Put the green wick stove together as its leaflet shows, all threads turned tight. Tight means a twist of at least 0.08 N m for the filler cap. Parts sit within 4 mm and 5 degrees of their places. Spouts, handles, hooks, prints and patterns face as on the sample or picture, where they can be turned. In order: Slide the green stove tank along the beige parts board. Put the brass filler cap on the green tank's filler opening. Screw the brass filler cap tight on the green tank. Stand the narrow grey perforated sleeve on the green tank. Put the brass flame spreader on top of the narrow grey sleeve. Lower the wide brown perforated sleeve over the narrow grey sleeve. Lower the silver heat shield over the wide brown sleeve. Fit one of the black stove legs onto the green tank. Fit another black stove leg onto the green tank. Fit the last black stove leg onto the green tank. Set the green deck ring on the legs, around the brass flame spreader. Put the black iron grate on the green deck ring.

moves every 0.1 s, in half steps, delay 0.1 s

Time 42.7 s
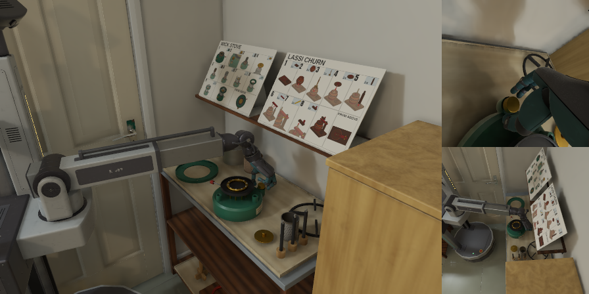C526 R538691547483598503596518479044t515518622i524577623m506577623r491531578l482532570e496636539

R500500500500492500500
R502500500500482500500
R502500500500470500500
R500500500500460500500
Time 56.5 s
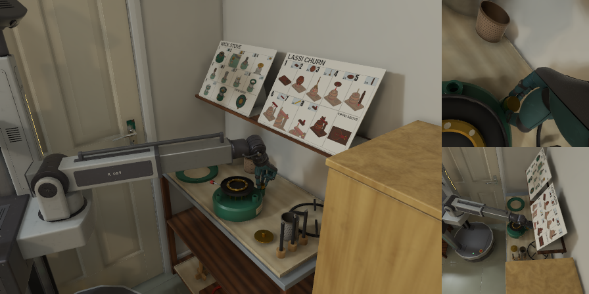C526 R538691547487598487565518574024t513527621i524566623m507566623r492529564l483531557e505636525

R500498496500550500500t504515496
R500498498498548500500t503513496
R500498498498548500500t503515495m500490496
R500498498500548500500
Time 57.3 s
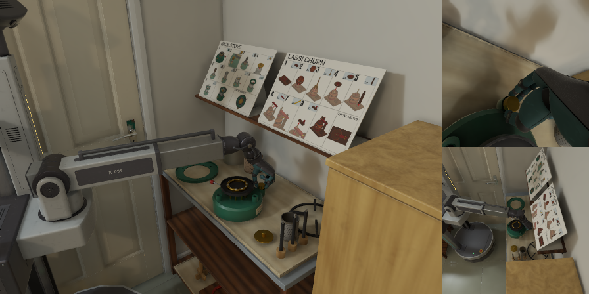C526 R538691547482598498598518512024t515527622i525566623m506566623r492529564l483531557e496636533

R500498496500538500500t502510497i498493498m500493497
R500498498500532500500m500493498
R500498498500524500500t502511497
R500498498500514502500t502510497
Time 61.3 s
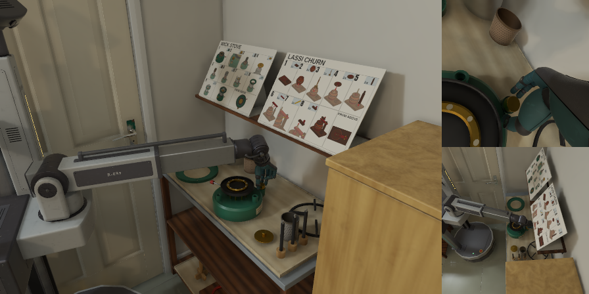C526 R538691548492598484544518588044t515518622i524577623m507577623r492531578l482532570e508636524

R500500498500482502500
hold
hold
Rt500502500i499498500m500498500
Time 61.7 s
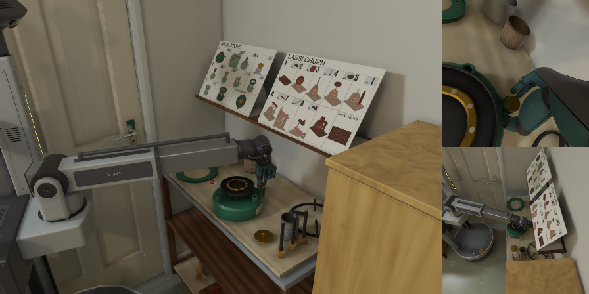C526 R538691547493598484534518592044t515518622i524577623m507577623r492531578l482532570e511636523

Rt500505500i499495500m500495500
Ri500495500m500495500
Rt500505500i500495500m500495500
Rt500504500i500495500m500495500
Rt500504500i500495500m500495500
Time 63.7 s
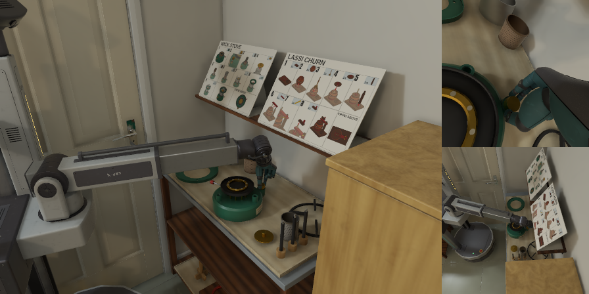C526 R538691547492598484535518592024t515528622i524567623m506567623r492529569l483530559e511636523

R502500498500532500500t501512496m500492497l500501499
R502500498500540500500r500500497
R502500496498546500500t501513496r500500497
R500500496498548500500t501514496i498492498
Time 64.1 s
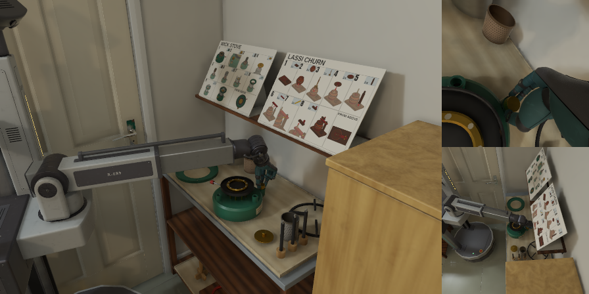C526 R538691547488598487559518579024t515528622i524566623m506567623r492528565l483531557e507636524

R500500496500548498500t502515495i498491498m500491497
R502500496500548498500i498490498
R502500496498548500500m500490497
R500500496498548500500
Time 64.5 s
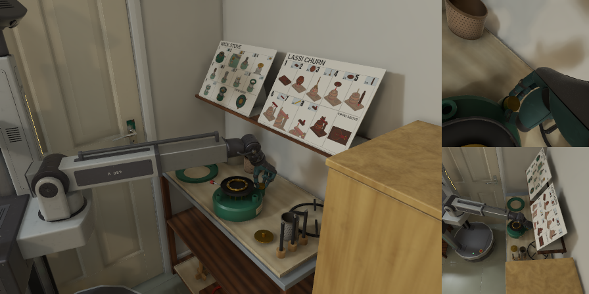C526 R538691547485598491583518553024t515528621i524566623m506567623r492528565l483531557e501636527

R500500496500548500500
R500500496500548500500
R500500496500548502500
R500500496498550502500
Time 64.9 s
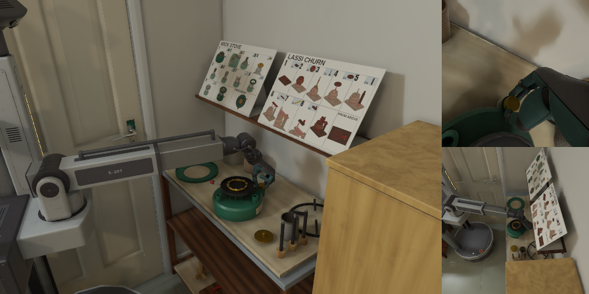C526 R538691547483598497596517520024t516528621i524566623m507567623r492528565l483531557e497636531

R498500496498548500500
R498500496498542500500
R498500496500536502500
R500500498500528502500
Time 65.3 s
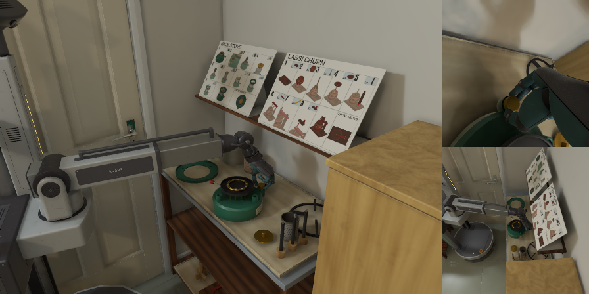C526 R538691547483598502598517487024t516528621i524567623m507567623r492528565l483531557e495636537

R500500498500518500500
R498500498500508500500
hold
hold
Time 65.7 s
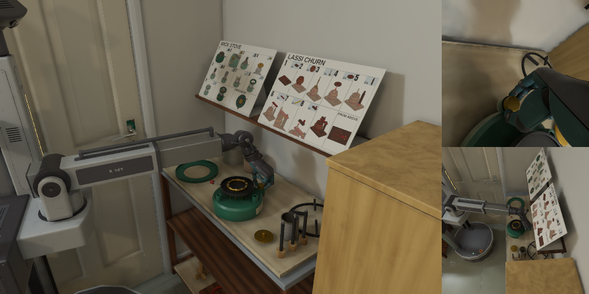C526 R538691547484599504595517476024t516528621i524566623m507567623r492528565l483531557e495636539

R500500498500500502500t500508498i499495499m500495498
Rt500501500i500501500m500501500r500500501
Rt500499500r499500500
Rm500501500r500500499
R500500498t500499500i500501500m500501500r500500499
Rt500499500m500501500
Rt500495500i500505500m500505500r500500501
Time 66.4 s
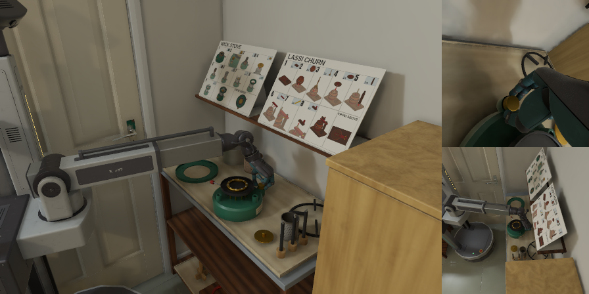C526 R538691547483598504595518475028t516526622i524569623m507569623r492528565l483531557e495636539

Rt500492500i499509500m500508500r500500504l500500502
Ri499507500r499502509l499500509
Rl499500506
Rr499502507l500501509
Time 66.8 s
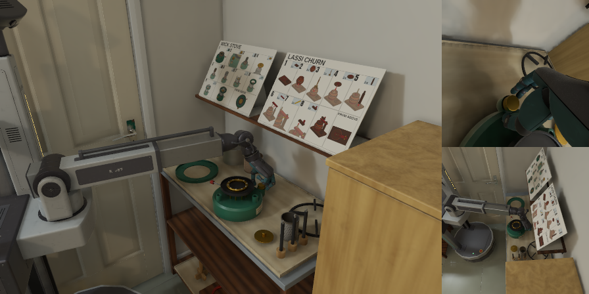C526 R538691547483598504595518476042t516519622i524576623m507576623r492529570l483531560e495636539

Rr500501504l500502507
Rr500501503l500501502
Rt499500500l500501502
Rl500500502
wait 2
R500500500500492500500
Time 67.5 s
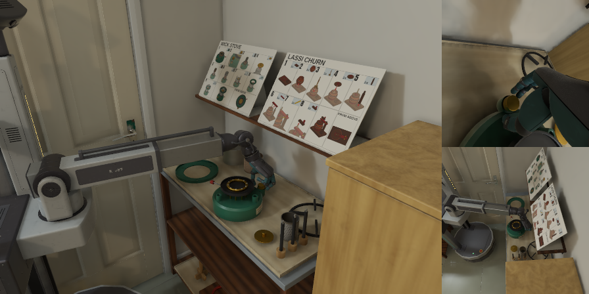C526 R538691547483598504595518476044t515518622i523577623m507577623r491531578l482532570e495636539

R500500500500482500500
R502500500500468500500
R502500500500458500500
R502500500500448500500
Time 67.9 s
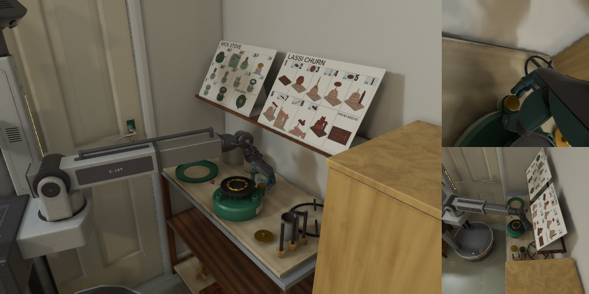C526 R538691547482598502598518488044t515518622i523577623m507577623r491531578l482532570e495636537

R502500500500440500500
R502500500500436500500
R500500502500436500500
R500500500500436500500
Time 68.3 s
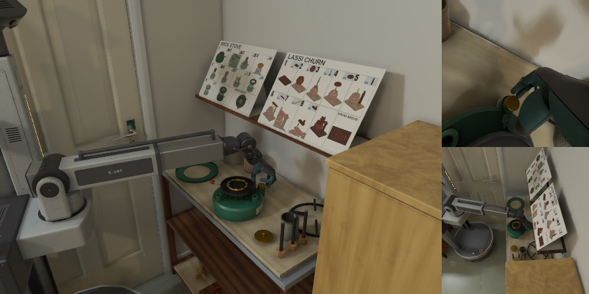C526 R538691547483598494594518530044t515518622i523577623m507577623r491531578l482532570e498636531

R500500500500436502500
R500500500500434502500
R500500500502436500500
R500500500502444500500
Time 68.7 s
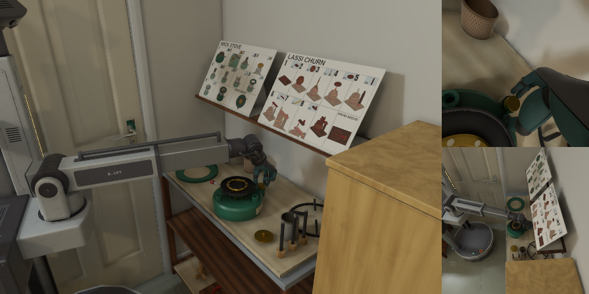C526 R538691547487598487568519570044t515518622i523577623m507577623r491531578l482532570e504636525

R500500500500452500500
R500500500500464500500
R500500500500476502500
R500500498500488502500
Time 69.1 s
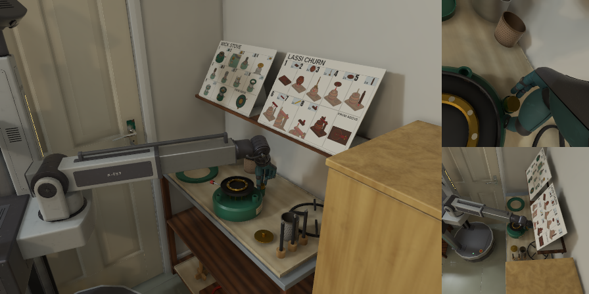C526 R538691547493598484539517590044t515518622i523577623m507577623r491531578l482532570e510636523

R502500498
hold
hold
Rt500503500i500493499m499495499
Rt500505500i500492499m499494499
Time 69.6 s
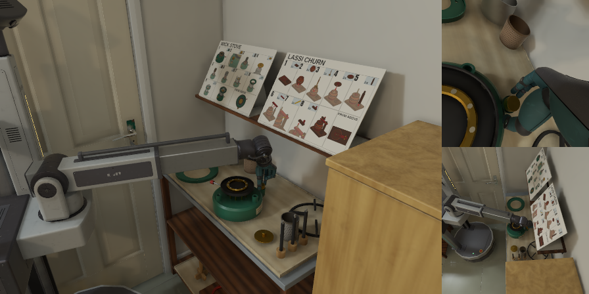C526 R538691547493598484534518592044t515518622i523577623m507577623r491531578l482532570e511636523

Ri500494500m500494500
Rt500504500i500497500m500496500
Rt500503500i500498500m500496500
Rt500504500i500496500m500495500
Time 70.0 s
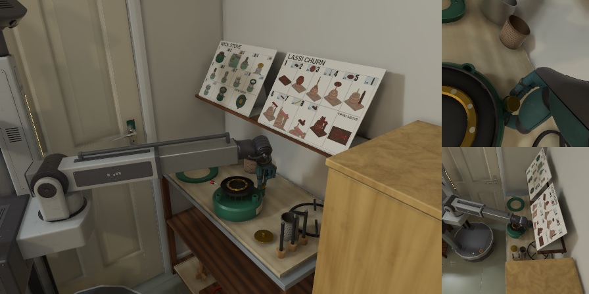C526 R538691547493598484534518592032t515523622i523570623m506570623r491531578l482532570e511636523

Rt500504500i500498500m500495500
Rt500504500i500502500m500501500
Rt500501500i500502500m500501500
Rt501505499i500496500m500495499r500500499
Rt501511497i499491499m500491497r500499496l501500497
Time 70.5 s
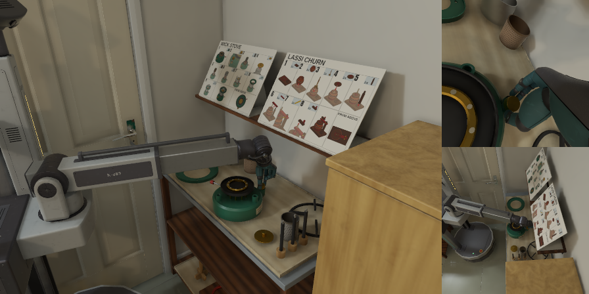C526 R538691547493598484534518592028t515527622i523570623m506569623r491531578l482532570e511636523

Rt502516495i499489498m500489497l502499496
Ri499491498r500499496
Rt502517495i499491498m499490497r500499496l502499496
Rr500499496l501499496
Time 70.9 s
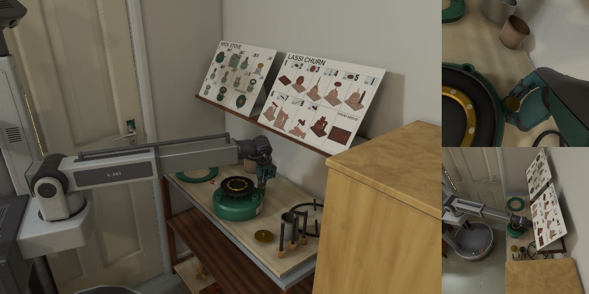C526 R538691547493598484534518592024t515528622i524567623m507567623r492530575l483531566e511636523

Rr500499496l501499496
Rr500499496l501500496
R500500500500504500500r500499496
R500500500500510500500r500499496
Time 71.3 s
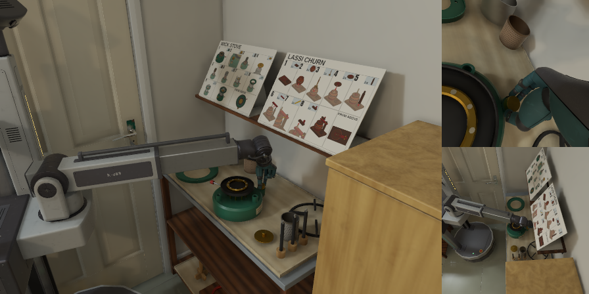C526 R538691547493598484534518592024t515528622i524567623m506567623r492529571l484530561e511636523

R502500498500518500500r500499496l500500498
R502500498500528500500
R502500498498536500500r500500496l500501499
R502500498498544500500
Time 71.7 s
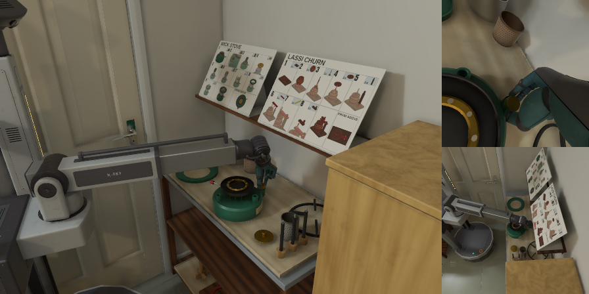C526 R538691547491598485546517587024t515528622i524567623m506567623r492528567l484530558e509636523

R502500498500548500500
R500500498500550500500
R500500498500550500500
R500500498500548500500r500501497
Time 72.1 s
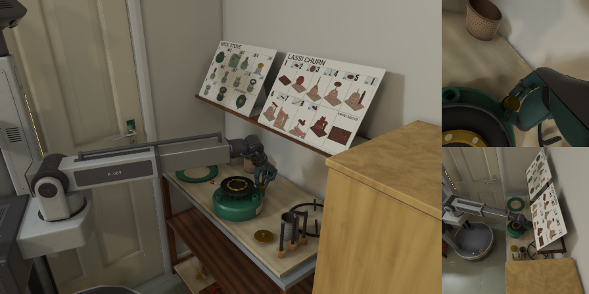C526 R538691547486598489573518566024t515528622i524567623m506567623r492528565l483531557e503636525

R502500498498548500500
R502500498498550500500
R500500498500550500500
R500500496500550500500
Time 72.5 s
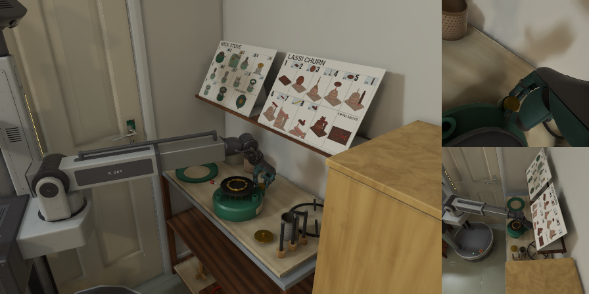C526 R538691547483598494592518535024t515528622i524567623m506567623r492529564l483531557e498636530

R500500496500548500500
R500500498500548500500
R500500498500546502500
R500500498500542502500
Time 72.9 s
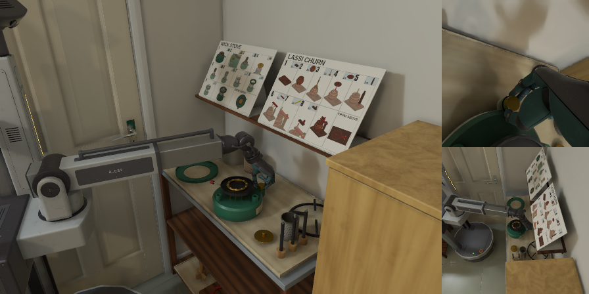C526 R538691547483598500598517500023t515528622i524567623m506567623r492529564l483531557e496636535

R500500498498532500500
R500500498498522500500
R500500498500514500500
hold
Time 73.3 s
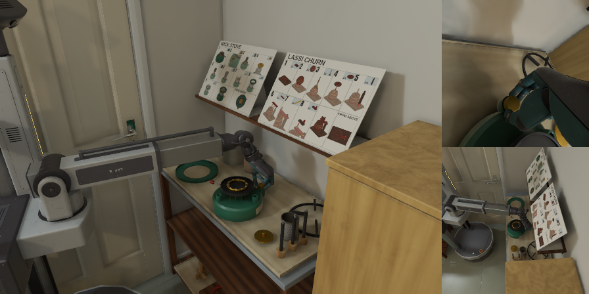C526 R538691547483599504595517476024t515528622i524567623m506567623r492529564l483531557e495636539

R500500498500502502500
hold
hold
Rt501508497i499496499m500495498r500500499l501500500
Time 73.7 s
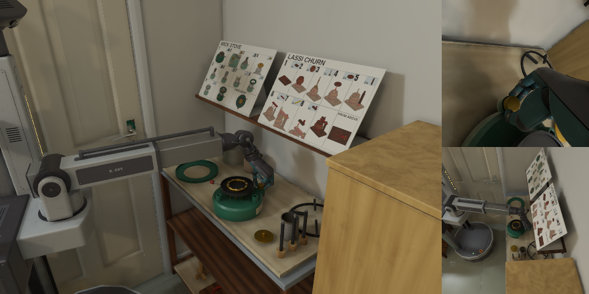C526 R538691547483598504595518473025t515527622i524568623m506567623r493529564l483531556e496636540

Rt500501500i500501500m500499500r500499500l499500500
Rt500499500m500501500r499500500l500500501
Rm500501500r500501500l500500501
Rt500499500i500501500m500501500r500501500l501500500
Rt500499500m500501500
Rt500495500i500505500m500505500l500500501
Rt500493500i500508500m500510499r499500503l500499505
Rt500493500m500508499r499499507l500500509
Ri499504500r499501510l500500506
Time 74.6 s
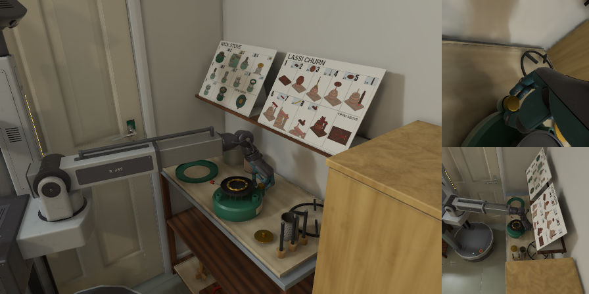C526 R538691547483598504595518473036t515522622i524573623m506573623r492529566l483531558e496636540

Rl500501504
Rr500502505l500502507
Rm500499500r500501503
Rr500501502
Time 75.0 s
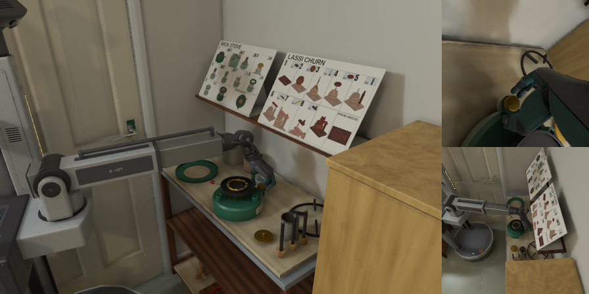C526 R538691547483598504595518473044t515518622i523577623m506578623r491530576l482531566e496636540

hold
hold
R502500500500492500500
R502500500500480500500l500500501
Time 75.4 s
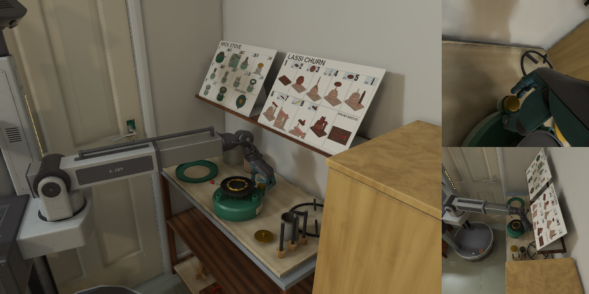C526 R538691547483598504595518473044t515518622i523577623m506577623r491531578l482532570e496636540

R502500500500468500500
R500500500500458500500
R500500500500446500500
R502498500502438500500
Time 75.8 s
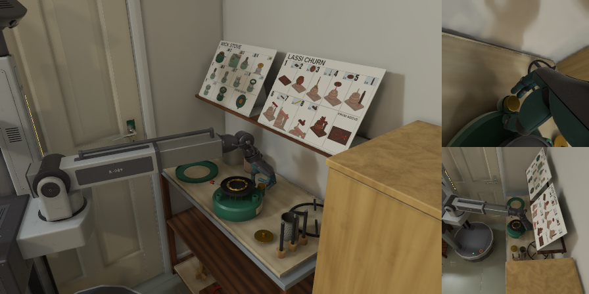C526 R538691547482598499598518499044t515518622i523577623m506577623r491531578l482532570e496636536

R502498500502434500500
R500500502500434500500
R500500500500434500500
R500500500500434500500
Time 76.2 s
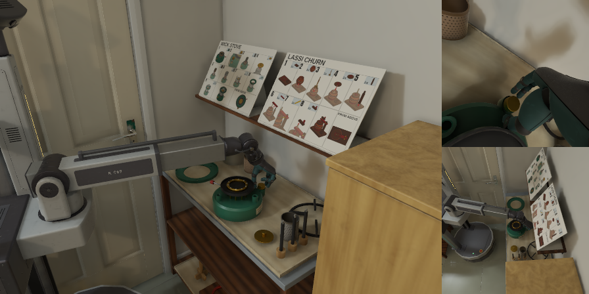C526 R538691547484598492590518540044t515518622i523577623m506577623r491531578l482532570e499636529

R500500500500436500500
R500500500500436502500
R500500500502442502500
R500500500502452500500
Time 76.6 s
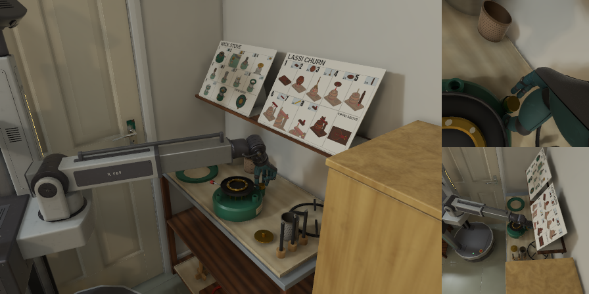C526 R538691547489598485556518581044t515518622i523577623m506577623r491531578l482532570e505636524

R500500498500464500500
R500500500500474500500
hold
hold
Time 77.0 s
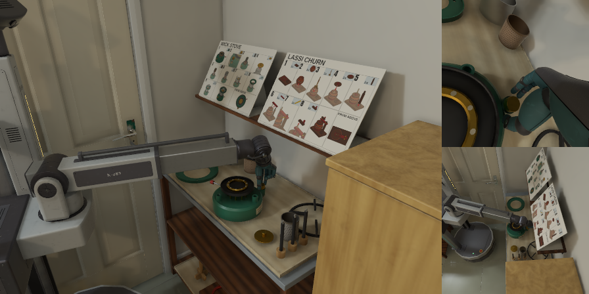C526 R538691547494598484534517592044t515518622i523577623m506577623r491531578l482532570e510636523

R500500498500500502500
hold
hold
Rt500502500i500497500m500499500
Rt500505500i500494500m500496500
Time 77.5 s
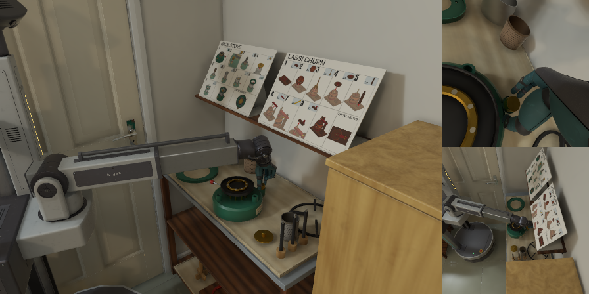C526 R538691547493598484534518592044t515518622i523577623m506577623r491531578l482532570e511636523

Rm500496500
Rt500505500i500494500m500496500
Rt500504500i500493500m500496500
Rt500504500i500494500m500496500
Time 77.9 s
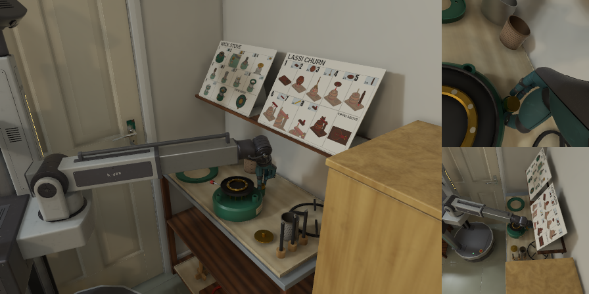C526 R538691547493598484534518592033t515523622i523570623m506572623r491531578l482532570e511636523

Rt500505500i500493500m500496501
Rt500505500i500499500m500496501
Rt500502500m500495500
Rt500502499i500495499m500498499
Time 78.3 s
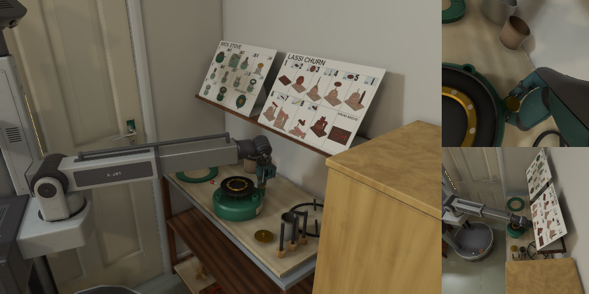C526 R538691547493598484534518592026t515527623i524567624m506568624r491531578l482532570e511636523

Rt501514496i499489498m500493497r500499498l501500499
Rt502523491i498484496m500489495r500499496l501499496
Rt503526490i497483496m500487495l502499496
Rt503526489r500499496l502499496
Rt503527489i497483496m500486495r500499496l501500496
Rt503530487i497482495m499485494r500499496l501499496
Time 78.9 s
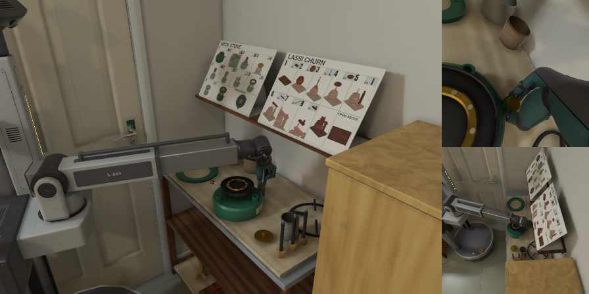C526 R538691548493598484534517592022t515528622i524565623m506567623r492530575l483531566e511636523

Rt503531486m499484493r500499496l501499496
Rr500499496l501500496
R502500498498504500500i498481495r500499496
R504500498498510500500r500499496
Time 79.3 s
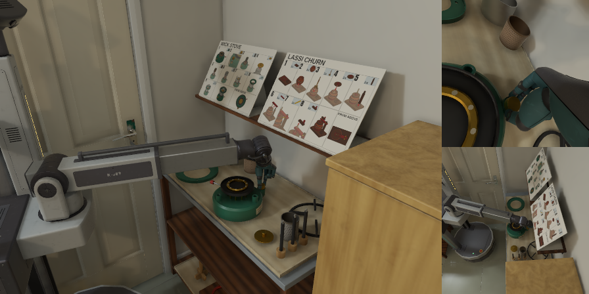C526 R537691548493598484534517592022t515529622i524565623m505567623r492529571l484530561e511636523

R504500498500518500500r500499496l500500498
R504500496500526500500
R502500496498532500500
R504500496498536500500t506531486i496484495r500500497l500501500
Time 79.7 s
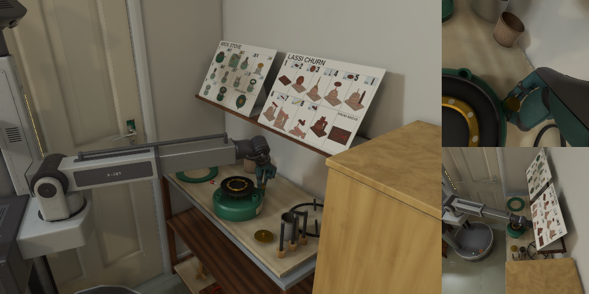C526 R537691548491598485545517588021t513528622i526563623m505566623r492528567l484530557e509636523

R504500496500538500500
R504500496500538500500t509531486r500501498
R504500496498538500500
R504500496498538500500
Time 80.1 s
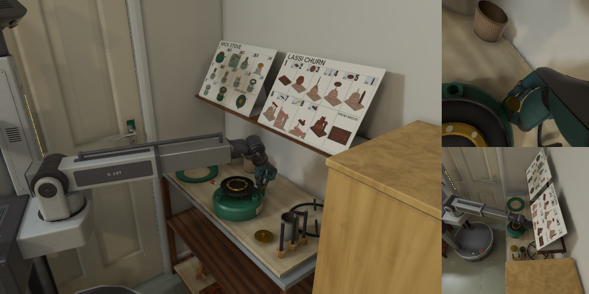C526 R537691548487598488566518573021t511529622i526563623m505567623r492528565l483531557e504636525

R504500496498538498500t510530486i495482495r500500498
R504500496498540498500
R504500496500540500500t512530486
R504500494500538500500
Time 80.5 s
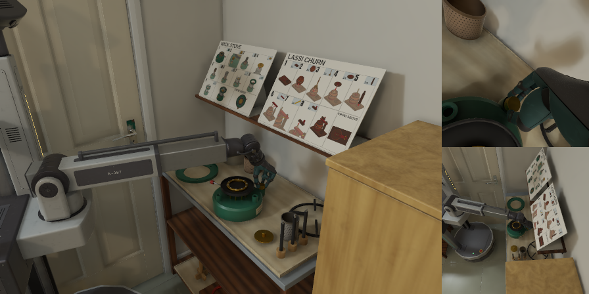C526 R537691548485598491584518552021t511529622i526563623m505567623r492528564l483531557e500636528

R504500494498534500500
R502500496498530500500
R502498496500524500500t500527487i497486495m501483493
R500498494500516502500t494521491m501482493
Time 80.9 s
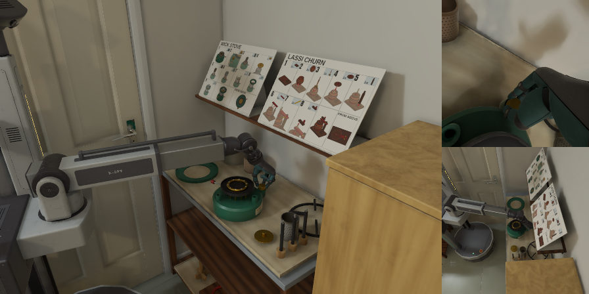C526 R538691548483598495594518530012t524536620i524558622m504567622r492528564l483531557e498636531

Rt494514494i498488496m500482494
hold
R496500494500502500500
Rt494513494i498486495m500480492
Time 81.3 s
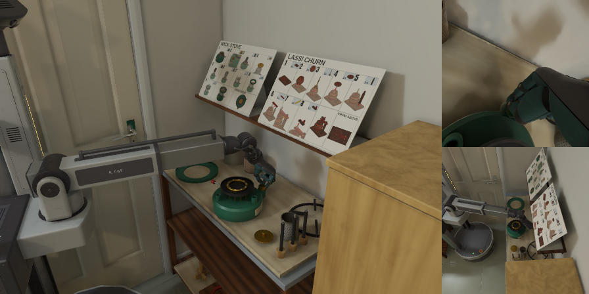C526 R539691548482598496596518523000t525549615i523555621m505565623r492528564l483531557e498636532

hold
Rt497513494m500482493
Rt495504498i498494498m499488495r499501502l501500503
Rt492485504i499508501m500503498r499502506l500500505
Rt490471506i499519502m500511499r499501507l500500510
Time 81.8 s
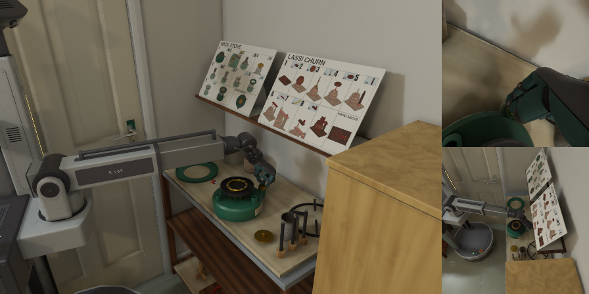C526 R539691548483598496596517523000t526548616i525556621m506564624r492529565l483531557e498636532

Rt489468506i500516501m500513499l499501511
Rt487470504i499512500m500511500r500500506
Rt494488500i499507499m500505500r500501504l500501506
Rt499499500i499504499m500501500r500501503l500501502
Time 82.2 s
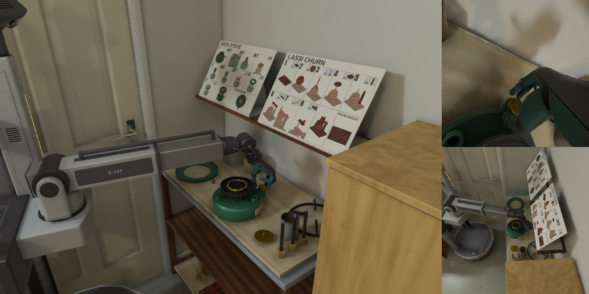C526 R538691547483598496596518522042t515518622i525573623m506577623r491530574l482531567e497636531

Rt501503500i500502500m500499500r500501502l500501502
Rt502503500
Rt501502500
hold
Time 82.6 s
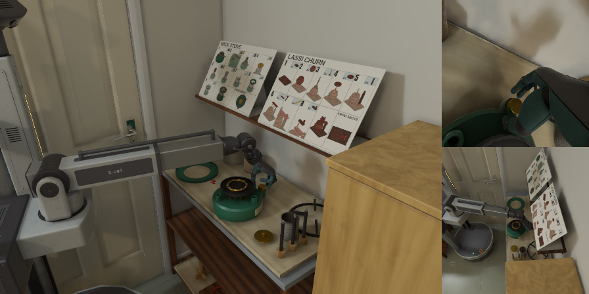C526 R538691547482598496596518522045t515517622i524577623m506577623r492531578l482532570e497636532

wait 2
R500500498500492500500
R500500498500480500500
R500500496500468500500
R500500496500458500500
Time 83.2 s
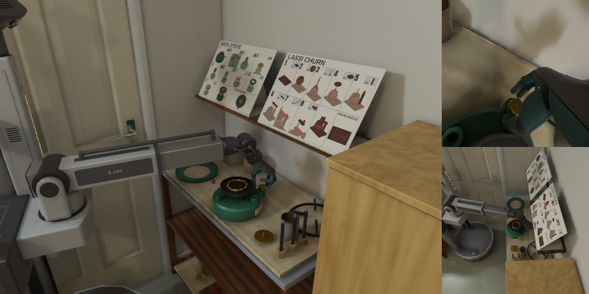C526 R538691547483598495595518526044t515518622i524577623m506577623r492531578l482532570e497636530

R500500496500448500500
R500500496500440500500
R500500494500436500500
R502500496500436500500
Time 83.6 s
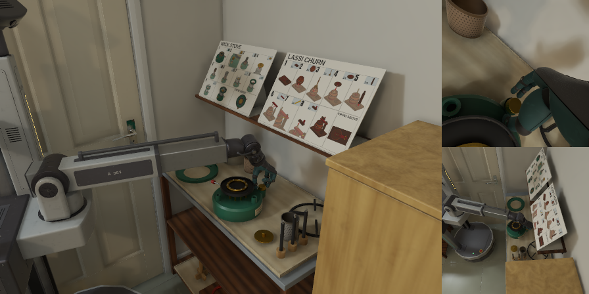C526 R538691546486598489577518561044t515518622i524577623m506577623r492531578l482533570e501636525

R502500498500442502500
R502500496500452502500
R502500496500464500500
R502500498500476500500
